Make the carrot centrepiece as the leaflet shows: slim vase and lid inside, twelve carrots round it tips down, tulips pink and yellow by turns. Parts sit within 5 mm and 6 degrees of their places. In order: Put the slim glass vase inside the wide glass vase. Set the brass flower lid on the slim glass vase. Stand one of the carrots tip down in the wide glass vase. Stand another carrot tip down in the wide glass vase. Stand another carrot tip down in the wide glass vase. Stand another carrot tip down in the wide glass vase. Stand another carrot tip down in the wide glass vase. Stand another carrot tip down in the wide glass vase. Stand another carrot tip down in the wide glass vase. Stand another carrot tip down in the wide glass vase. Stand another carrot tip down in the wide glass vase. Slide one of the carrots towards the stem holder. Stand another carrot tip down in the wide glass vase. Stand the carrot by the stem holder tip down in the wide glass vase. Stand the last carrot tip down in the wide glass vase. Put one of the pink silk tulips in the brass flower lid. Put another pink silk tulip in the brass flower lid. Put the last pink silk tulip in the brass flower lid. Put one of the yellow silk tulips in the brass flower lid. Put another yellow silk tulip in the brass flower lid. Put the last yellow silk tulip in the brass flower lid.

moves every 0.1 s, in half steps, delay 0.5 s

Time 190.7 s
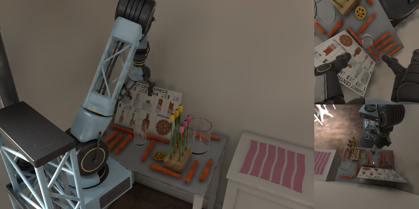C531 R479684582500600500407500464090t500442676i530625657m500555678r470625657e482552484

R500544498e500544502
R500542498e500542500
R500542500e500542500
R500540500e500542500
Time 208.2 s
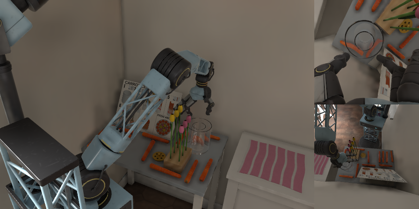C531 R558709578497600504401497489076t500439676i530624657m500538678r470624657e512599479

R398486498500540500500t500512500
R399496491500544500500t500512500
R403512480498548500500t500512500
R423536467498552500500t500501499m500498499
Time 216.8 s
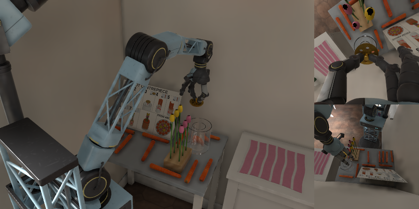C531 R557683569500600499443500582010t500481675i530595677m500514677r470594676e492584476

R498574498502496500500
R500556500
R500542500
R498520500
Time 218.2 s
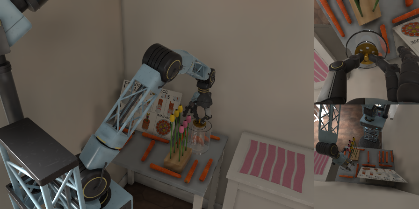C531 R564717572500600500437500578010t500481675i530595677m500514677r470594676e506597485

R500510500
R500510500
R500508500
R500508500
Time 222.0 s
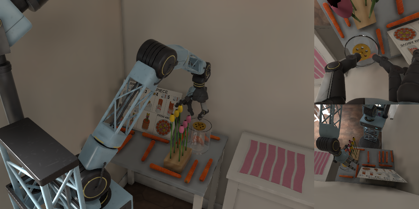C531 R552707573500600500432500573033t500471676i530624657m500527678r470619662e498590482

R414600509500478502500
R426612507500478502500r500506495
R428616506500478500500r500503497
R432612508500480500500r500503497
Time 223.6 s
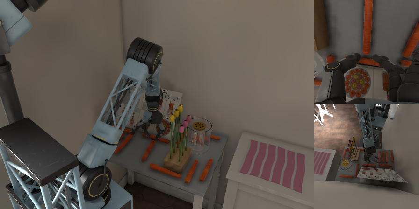C531 R497750577500600500406500535033t500471676i530625657m500527678r470624657e489596500

R498534498
R498524500
R500512500
hold
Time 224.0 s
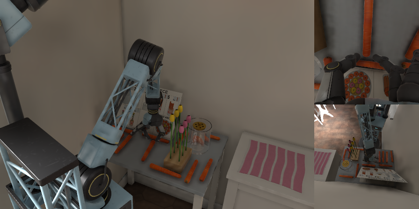C531 R497756577500600499406500535035t500470676i530625657m500528678r470624657e490598502

hold
R500504498t500504500m500497500
R500502498500502500500t500505500m500496500
hold
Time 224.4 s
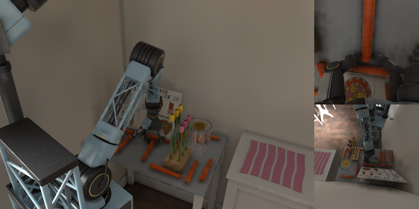C531 R497762577500600500406500534036t500469676i530625657m500528678r470624657e491602506

Rt500505500m500496500
R500502500500500502500t500505500m500496500
R500502500t500505500m500496500
Rt500505500m500496500
Rt500501500m500499500
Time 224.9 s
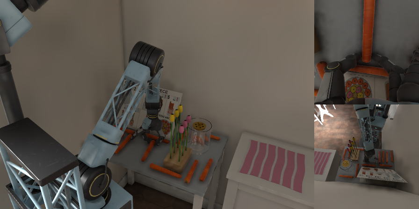C531 R497762577501600500406501535030t500472676i530625657m500526678r470624657e491602506

Rt500504498i500498502m500495498r500498502
Rt500507497i500493506m500490496r500493506
Rt500509497i500493506m500488496
Ri500492506r500492506
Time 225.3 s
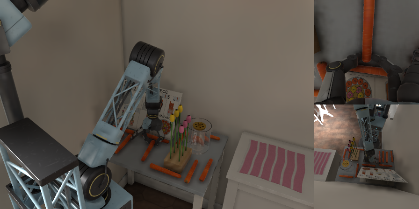C531 R497762577501600500406501535024t500475676i530625657m500522678r470624657e491602506

Ri500492506r500492506
Ri500492506r500492506
R500500498i500492505r500492505
R500486498496500503500i500492505m500490497r500492505
R500470498490500504500t500507498i500492505r500492505
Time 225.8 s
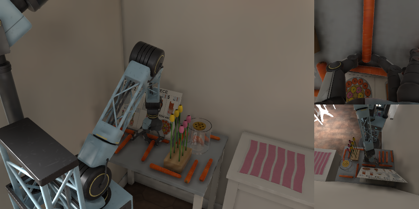C531 R497762577500600500406500535022t500476676i530618663m500521677r470618663e491602506

R500458500487500504500i500492505m500490497r500492505
R498456500485500507500i500492505r500492504
R499456496485500507500i500494503
R499456494485500507500m500491497r500496502
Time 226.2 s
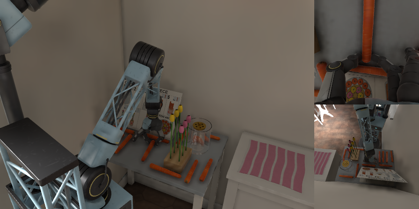C531 R497762577500600500406500535022t500476676i530609669m500521677r470609669e491602506

R497458494485500507500r500496502
R497460492485500505500i500498501
R498458490485500505500
R494458487485500507500
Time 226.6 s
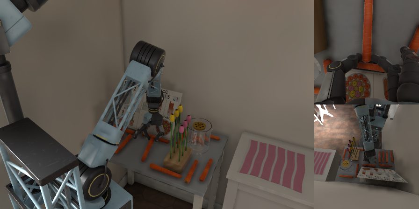C531 R497753576497599491406500535022t500476676i530600674m500521678r470599674e492601504

R496460487483502507500
R495460485485500505500
R493454483489500504500
R493448481
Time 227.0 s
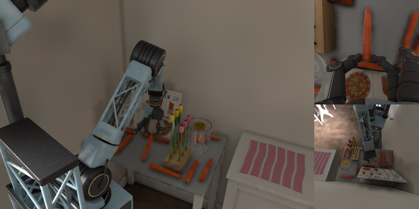C531 R496744575493598480406500534022t500476676i530597676m500521678r470595676e492600502

R496436487510500496500e485456448
R497426492525500490500e470434420
R499418492534500488500i500499500m500490497
R499416494536500488500
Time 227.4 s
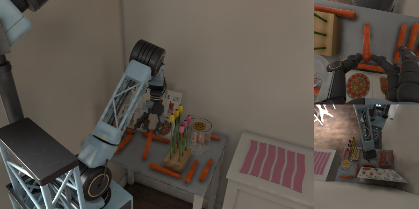C531 R495736571489595471406500534021t500477675i530596676m500521678r470595677e492599501

R503416493534500488500
R515408495532502488500
R535402500530506489500
R560404508521508492500
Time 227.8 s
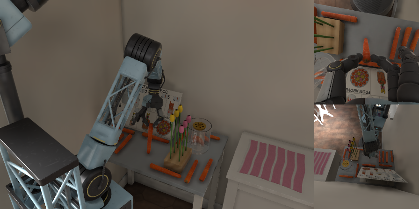C531 R494720569494599484406500535020t500477675i530595676m500520677r470595677e485585486

R579410513510510496500
R594420516502512500500
R596422516500512500500
R600430515500512498500
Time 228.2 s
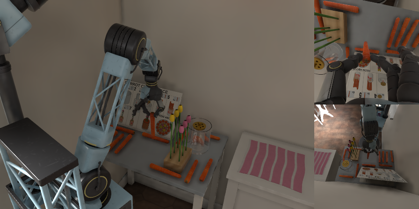C531 R498701569503600508407500536019t500477675i530594676m500520677r470595677e471573467

R606440516500514498500
R615456518500514500500
R619470520500514500500
R621490521500514498500
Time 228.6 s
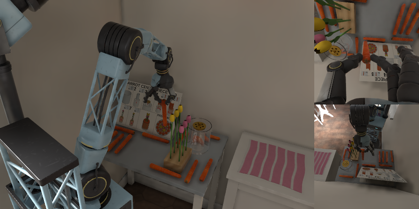C531 R513685572505599512410500543019t500477675i530594676m500520677r470595677e471572463

R621504521502512498500
R617514520502512498500
R611520517500512498500
R586518513500508498500
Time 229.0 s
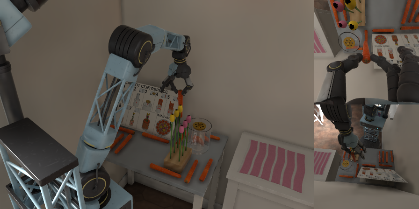C531 R536673575506599512414499551019t500477675i530595676m500520677r470595677e479575466

R557512510502506498500
R527504505
hold
hold
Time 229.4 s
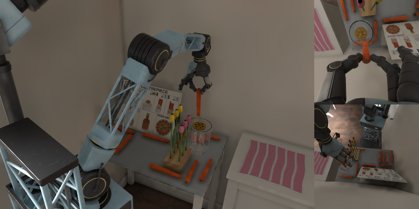C531 R564675580508599511420500559019t500477675i530594676m500520677r470595677e497587476

hold
hold
hold
R512498490497500507500
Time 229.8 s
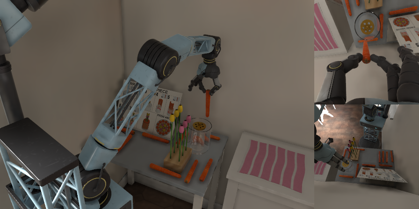C531 R572677582508599511421500562019t500477675i530594676m500520677r470595677e502591479

R523496482494500513500
R529498481495500515500
R522500484494500513500
R510498490
hold
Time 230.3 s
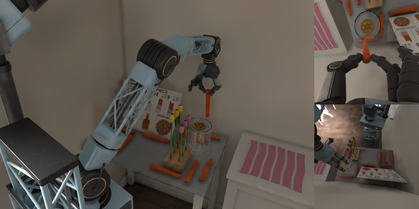C531 R572677582509599511421500562019t500477675i530594676m500520677r470595677e501591479

hold
hold
Rt500508498i500501499m500488496r500501499
Rt500512496i500502499m500482493
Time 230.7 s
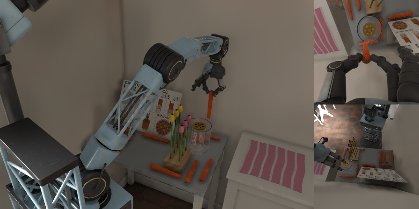C531 R576676578499600507421495562019t500477675i530595676m500520677r470595677e508597481

Ri500501500m500481493
Rt500513495m500481492
Rt500513496i500499501
Rr500499500
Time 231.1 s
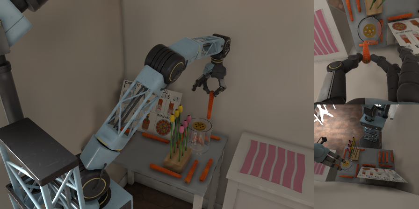C531 R577676578499600507421495562019t500477675i530594676m500520677r470595677e508597481

R498500500
R485502507498500500500
R472506513
R470514515
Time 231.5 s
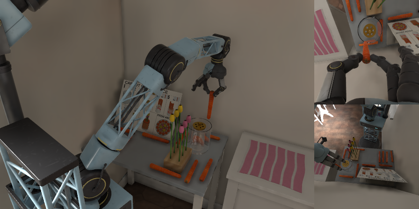C531 R576676578499600507421495562018t500478675i530596676m500519677r470595676e508597481

R481524509
R492542503
R496560501
R500576500
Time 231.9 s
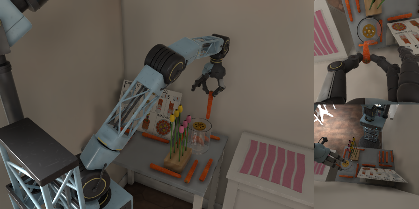C531 R574677579499600506421495562018t500478676i530595677m500519677r470594676e507596482

R502588500
R500596500
R500594500
R498588500
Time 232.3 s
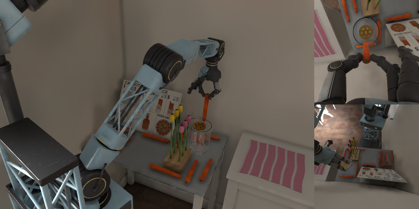C531 R571683580499600506421496562018t500478676i530595677m500519677r470594676e507596482

R498580500
R500558500
R500538498
R500522498
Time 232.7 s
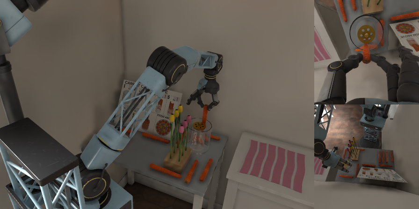C531 R571702580498600505422495562018t500478676i530595677m500519677r470594676e510600484

R500514498
R500506500
R500506500
hold
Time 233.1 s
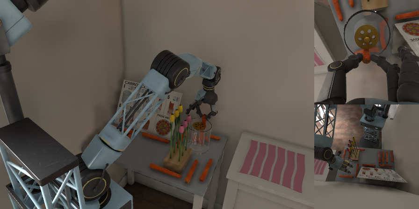C531 R571717580498600505422495562018t500478676i530595677m500519677r470594676e513604487

hold
R500506498498500500500t500509497m500485495
Rt500503499m500495499
R500506500t500499500m500501500
hold
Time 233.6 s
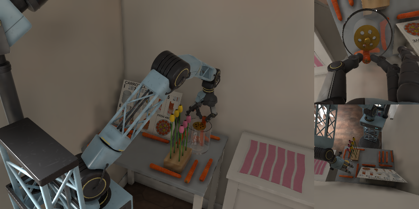C531 R571719580499600506421495562018t500478676i530595677m500519677r470594676e514605487

Rt500499500
Rt500499500m500501500
Rt500496500i500504498m500503500r500504498
Rt500493500i500512493m500506500r500512494
Rt500494500i500517490r500516491
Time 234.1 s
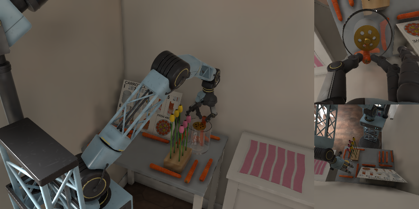C531 R571720580499600505421496562021t500477676i530595677m500521677r470594676e514605487

Rt500497500i500519488r500520488
Ri500516489
Ri500512491r500510493
R500498500i500508494m500500501r500508494
Ri500505496r500507495
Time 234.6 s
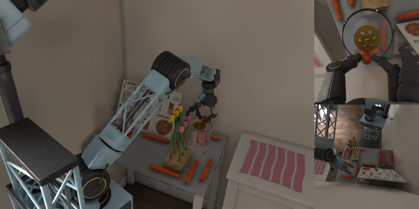C531 R571720580499600505421496562027t500474676i530599675m500524677r470598674e514605487

R500496500
hold
R500496500
R500496500r500501499
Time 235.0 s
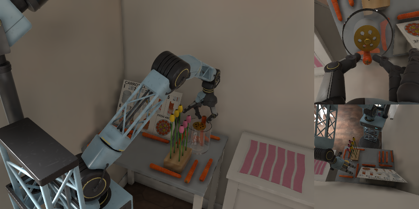C531 R571720580499600505422496562033t500471676i530621660m500527678r470618662e514605487

R500492500
R500476500
R496458499r500502498
R470448501500498500500
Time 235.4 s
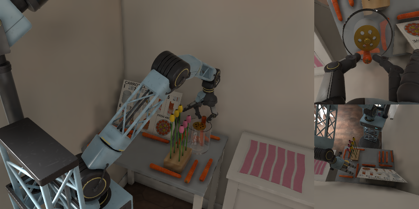C531 R571719580499600505422496562033t500471676i530624657m500527678r470624658e514605487

R438454507500496500500
R401472513498494500500
R378490513498494500500r500503497
R368498513498494500500
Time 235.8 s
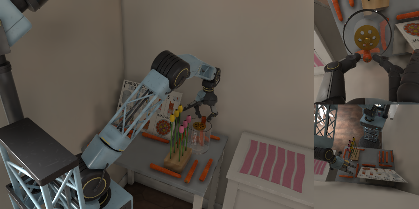C531 R571717580499600505422496562033t500471676i530624657m500527678r470623659e513605487

R368500513498494502500
R369508515498494502500
R371518515498494502500
R373530514498494502500
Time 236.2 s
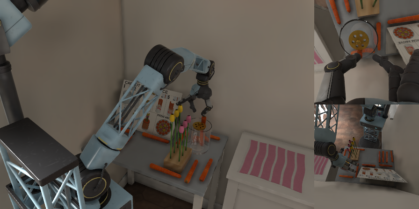C531 R559708582499600505420496560033t500471676i530624657m500527678r470623659e506597485

R376542513500494502500
R384558512498492502500
R388568511498492500500
R392574511498494500500
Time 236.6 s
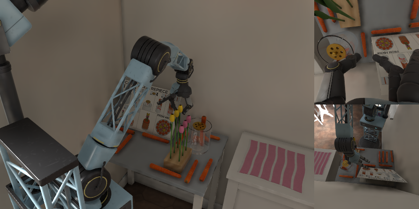C531 R532709584499600504418497556033t500471676i530624657m500527678r470622659e494589485

R392576511500494502500
R396578510500494502500
R398580510500494500500
R400574509500494500500
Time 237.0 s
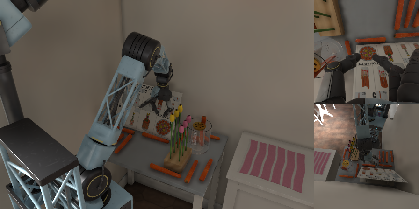C531 R506718587498600503415497553033t500471676i530624657m500527678r470622659e486587489

R410566510500494502500
R434548505500494502500
R460532503
R480512501
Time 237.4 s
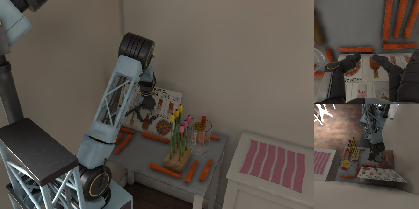C531 R483734589497600502413497549033t500471676i530624657m500527678r470622659e481591498

hold
hold
hold
R498520498500498500500
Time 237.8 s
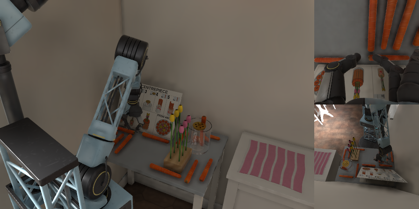C531 R464749591497600501411497545033t500471676i530624657m500527678r470622659e475597510

R493540497500496500500
R493552495
R497546496500498500500
R500536498
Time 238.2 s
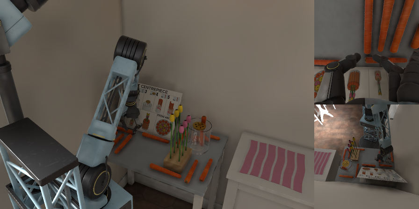C531 R463749591497600501411497545033t500471676i530624657m500527678r470622659e475597510

R500526500
hold
hold
hold
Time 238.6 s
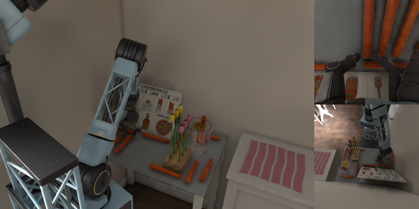C531 R462757590497600501410497543033t500471676i530624657m500527678r470622659e475600514

R498502500t500501500m500497499r500502498
R498502502t500504500m500494499
R498500502m500494500
Rt500504500r500503497
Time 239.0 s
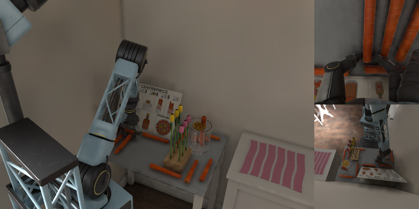C531 R462762590497600501410497543033t500471676i530624657m500527678r470622659e475603517

Rt500504500m500496500
Rt500501500m500498499
Rt500503499i500499501m500494498r500502498
Rt500506498i500495504m500489496r500498501
Rt500508497i500491508m500487495r500494504
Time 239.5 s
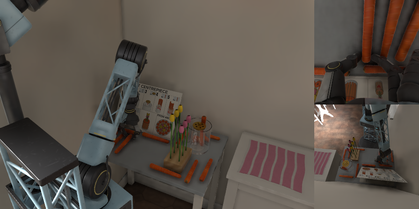C531 R461762591497600501410497543025t500474676i530624657m500522678r470621660e475603517

Rm500489496r500493505
Ri500492506m500489496r500495503
Rt500508498i500492506r500498501
Ri500492506r500501499
Ri500492505
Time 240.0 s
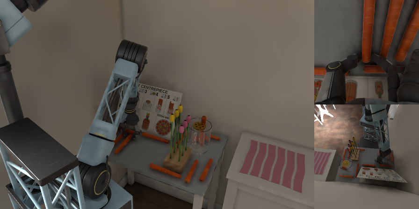C531 R461762591497600501410497543023t500475676i530623659m500520678r470619662e475603517

R500500500i500494504r500504498
R500486500494500501500
R502470498490500502500t500507498i500493505m500490497
R500458500486500502500i500494504
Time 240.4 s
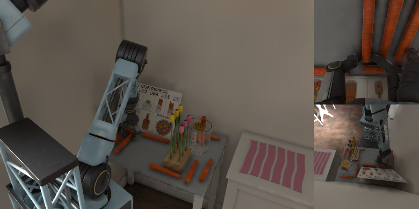C531 R461762591497600501410497543022t500475675i530615666m500520677r470606672e475603517

R498454498485498505500i500497502r500499500
R498454498485500507500i500501499
R499456494485500507500i500501499r500498501
R497456492485500505500i500499500r500495503
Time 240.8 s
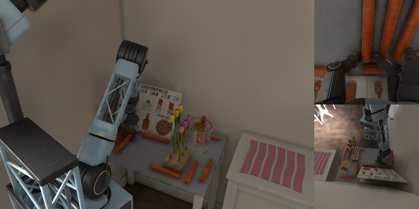C531 R461760591496600499410496543022t500475676i530609669m500520677r470607671e477603516

R497456492485500505500i500497502r500494503
R494456489485500507500i500496502r500496502
R494458487483500507500i500496502m500491497r500497501
R493460485483500507500t500507498i500498501m500490497r500497501
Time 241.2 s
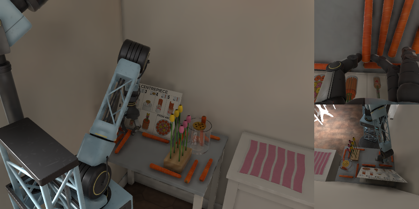C531 R461752590493599490410498543021t500475676i530605672m500520678r470606671e478602514

R493458485485500505500i500498501r500496502
R493450483i500497501r500496502
R493438485502500498500e491464463
R494420489521500490500e493440426
